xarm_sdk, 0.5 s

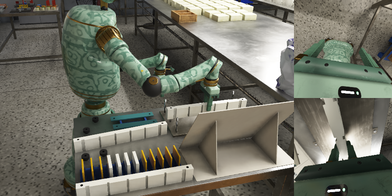R 508 -460 870, 0 0 -100, 1 100 0, 24. L 412 13 736, 0 0 -100, 0 -100 0, 110. Base. Camera -66 -1527 1545, 22 85 -47, 97 -25 1
right.set_servo_cartesian([507.9, -459.8, 870.2, -179.8, -0.2, 179.5])
right.set_gripper_position(184)
left.set_servo_cartesian([411.8, 13.0, 735.9, -180.0, 0.1, 0.1])
left.set_gripper_position(850)
base.move(0.0, 0.0, 0.0)

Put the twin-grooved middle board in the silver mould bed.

right.set_servo_cartesian([507.9, -459.8, 851.0, -179.8, -0.2, 179.4])
right.set_gripper_position(0)
left.set_servo_cartesian([411.5, 13.2, 736.1, -180.0, 0.1, 0.1])
